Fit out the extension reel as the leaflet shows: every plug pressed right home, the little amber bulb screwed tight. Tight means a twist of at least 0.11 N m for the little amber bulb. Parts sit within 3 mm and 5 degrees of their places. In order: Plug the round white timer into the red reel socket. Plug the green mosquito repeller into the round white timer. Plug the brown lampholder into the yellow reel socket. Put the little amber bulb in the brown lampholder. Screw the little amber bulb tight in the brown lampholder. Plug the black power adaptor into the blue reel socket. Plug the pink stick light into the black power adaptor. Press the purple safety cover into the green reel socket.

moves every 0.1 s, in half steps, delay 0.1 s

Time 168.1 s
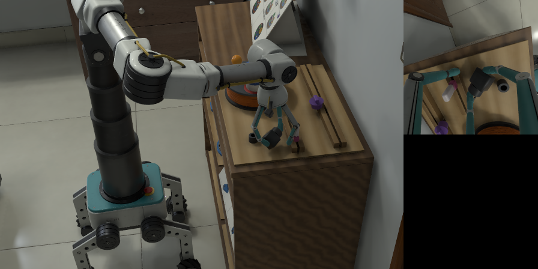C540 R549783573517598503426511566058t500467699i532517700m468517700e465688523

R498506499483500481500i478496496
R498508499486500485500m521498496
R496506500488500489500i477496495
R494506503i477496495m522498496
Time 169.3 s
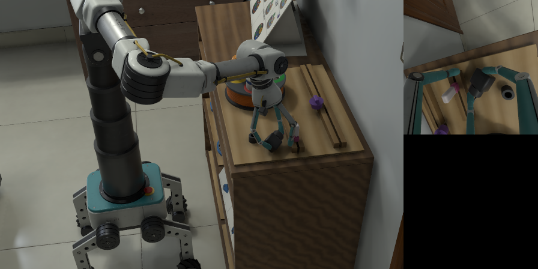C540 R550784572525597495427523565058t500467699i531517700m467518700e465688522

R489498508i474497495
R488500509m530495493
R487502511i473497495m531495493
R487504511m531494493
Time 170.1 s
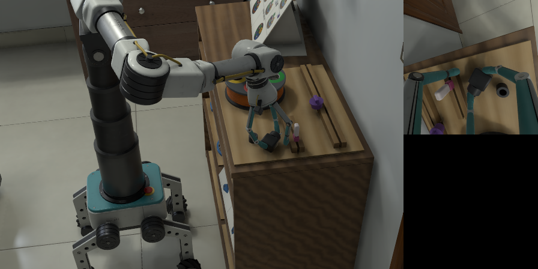C540 R546785575526597495427523565058t500467699i531516700m468518700e464688522

Rm534494492
Ri470498493
Rm535493491
Ri469498493m536493491
Rt500497500i471499493m534494491
Rt500492500i476503495m529497493
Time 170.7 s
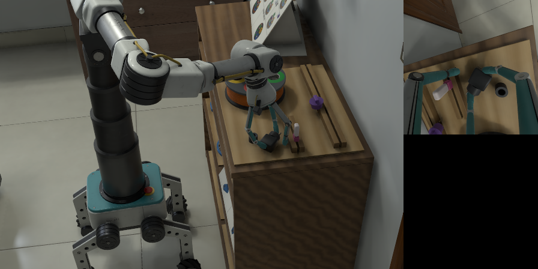C540 R546785575526597495427523565058t500467699i531516700m468518700e464688522

Rt500488500i481506495m524501494
Ri483507496m523501494
Ri484506496m520501495
Ri484503497m518500496
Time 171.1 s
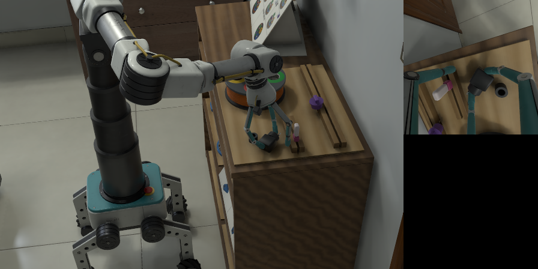C540 R546785575526597495427523565069t500455699i534523699m469521699e464688522

Ri485502497m516501496
Ri486501497m514501497
Ri487500498m512500498
Ri488500498m510500498
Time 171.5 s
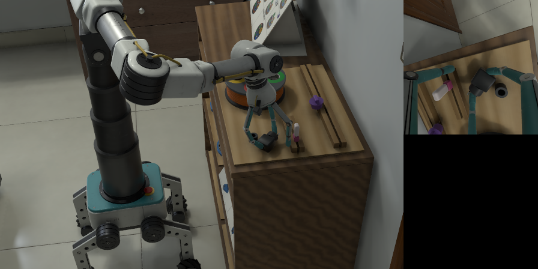C540 R546785575525597495427523565072t500454699i534525698m469523698e464688522

Ri489499499m509500499
Ri490499499m507500499
Ri492498499m506499499
Ri493498500m504499500
Ri494498500m503499500
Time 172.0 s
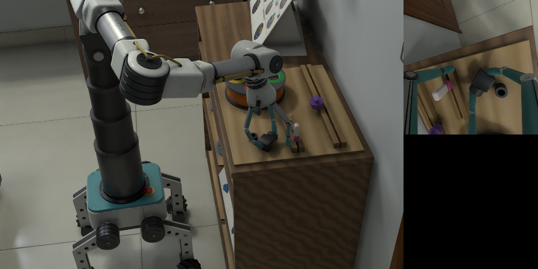C540 R546785575525597495427523565072t500454699i534525698m468523698e464688522

Ri495498500m501499500
Ri497497500m501499500
R499498502i498497500m499500500
Ri500498500m499500500
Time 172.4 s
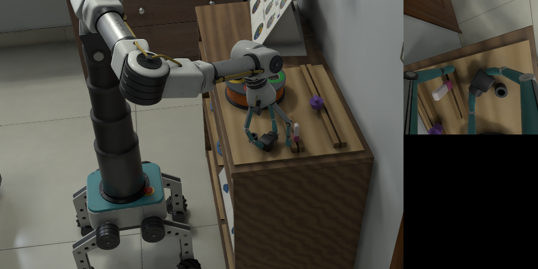C540 R546785575525597495427523565072t500454699i534523699m466523699e464688522

Ri501499501m498500500
Ri502499501m497500500
Ri504500500m496500500
Ri505501500
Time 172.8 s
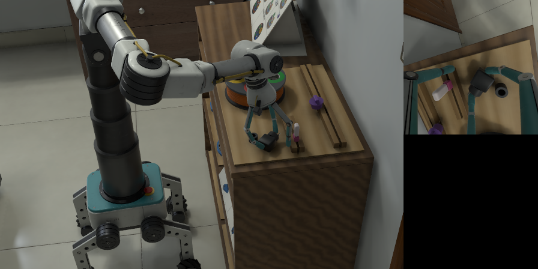C540 R546786575526597495427523565074t500454699i535522700m463523699e464688522

Rm497501501
hold
Rm499500500
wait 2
R495480502504494497500
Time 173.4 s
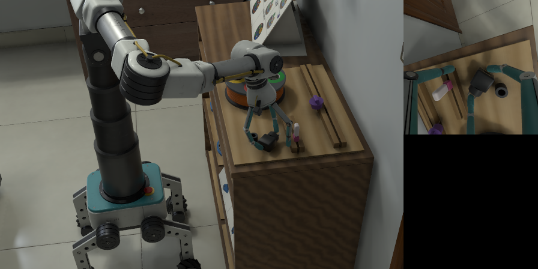C540 R546786575526597495427523565079t500454699i539523700m460523699e464688522

R490464501505486496500
R488464498509472492500
R486474497512462486500t500503500i498499500m502499500
R486488492514456483500t500508500i493496500m507496500
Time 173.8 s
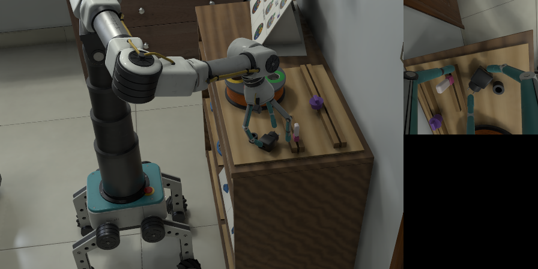C540 R545781575530595503420523555079t500455699i539523700m460523699e458684519

R485492489515454481500t500502500i497498500m503498500
R485496489514454480500t500506499i491495499m509495499
R485496489513454477500t500504500i497498500m503499500
R485498489514454476500i497498500m504498500
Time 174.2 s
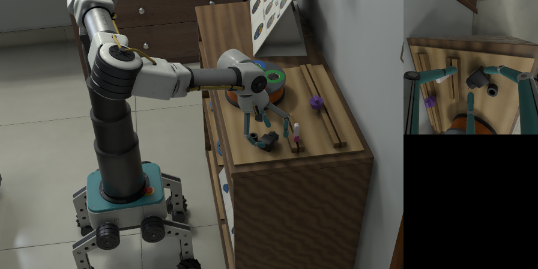C540 R543780574537591520410529533061t500462699i531518699m468518699e448677515

R485498489512456475500t500502500i497498500m503498500
R486500488511458472500t500506499i490494498m510494499
R487500490509462473500t500501500i500501500m500500501
R490500490509466473500i503502501m497502501
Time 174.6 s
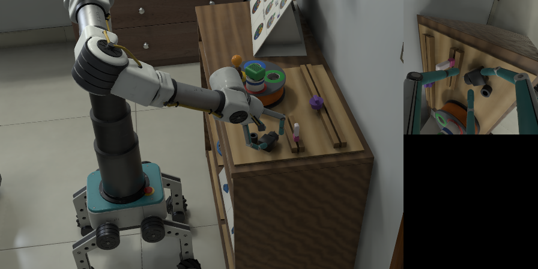C540 R541780573542583537410541512048t500467699i525514698m474515699e442673514

R491500492506468473500
R492502491506470473500i502501500
R491502492507470472500
R490500494506470469500
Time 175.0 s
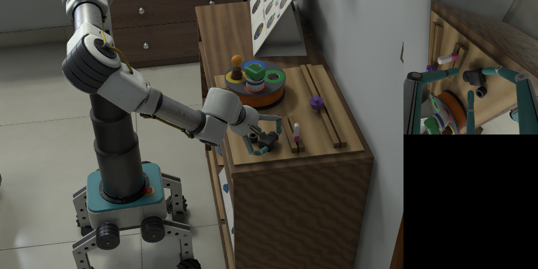C540 R540780572546574549416554498058t500465699i530518699m469518700e438672513

R491500492505468466500
R489500491507468463500
R489500491506468460500
R490502490506468457500
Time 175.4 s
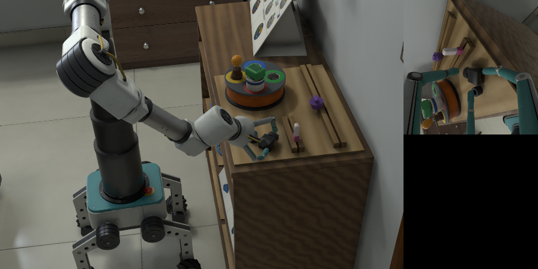C540 R538780571549562561430570485058t500465699i531518699m469518700e435674513

R490502490507468456500
R490502490507470456500
R489504491506472453500
R489504491506474453500
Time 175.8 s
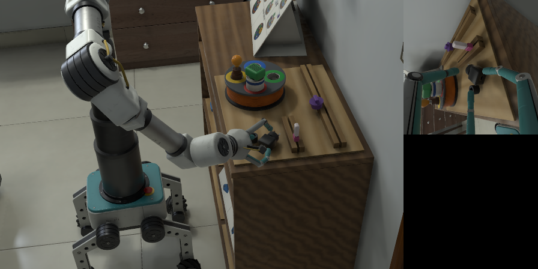C540 R537780570551546572454586478058t500465699i531518699m469518700e439677513

R490508494506476453500
R494510499506478453500
R496508503505484459500
R498504503503490474500
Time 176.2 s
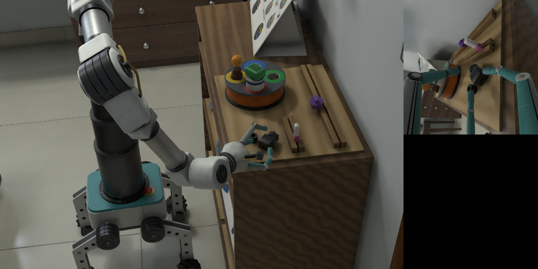C540 R536781570551529581482596477058t500465699i531518699m469518700e447682515

hold
R496498503
hold
hold
R506508515
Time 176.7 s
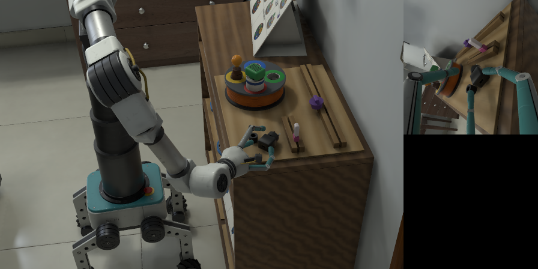C540 R536781570551526582487597477058t500465699i531518699m469518700e449684516

R513516526499498502500e520524509
R516522532
R514520528
R511518525
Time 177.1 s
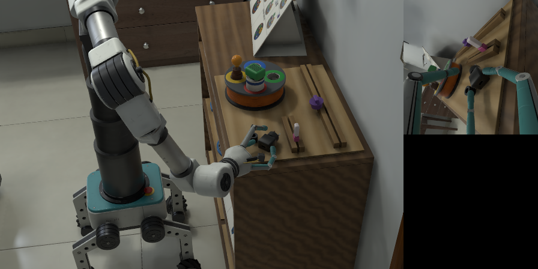C540 R538784574550527582487596477058t500465699i531518699m469518700e452687517

R511514522
R507508516
R502502508
hold
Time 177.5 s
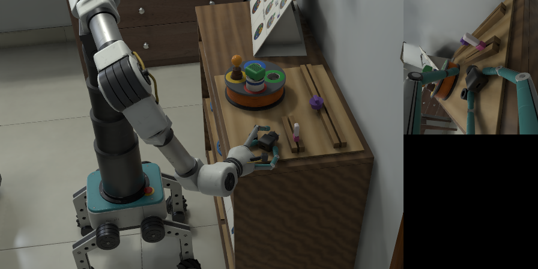C540 R540787577550527582487596477058t500465699i531518699m469518700e454689518

Rt500502500i498499500m503498500
Rt500505500i496497500m505497500
hold
Rt500505500i496498500m505497500
